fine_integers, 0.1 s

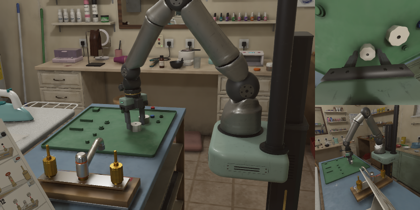R 458 -34 30, -6 4 -100, -57 -82 0, 59. Base. Camera 48 1176 538, 24 -92 -32, -97 -24 -3
45774,-3435,3002,-29723,9395,1049,5916,0,0,0

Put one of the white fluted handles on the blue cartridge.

45731,-3457,2385,-29718,9397,1028,5916,3,7,0
